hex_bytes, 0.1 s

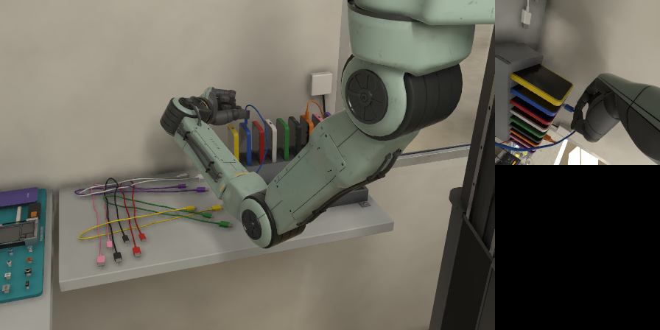R -6 567 1354, 89 19 42, -44 7 89, 0, tips 22 50 129, 25 63 132, 8 54 75, -14 52 67. Camera 1612, 0 47 88, 100 1 0

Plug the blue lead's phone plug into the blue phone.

7D57F88087FB8387F6FFF7FE7EF817800811810800800800800800800
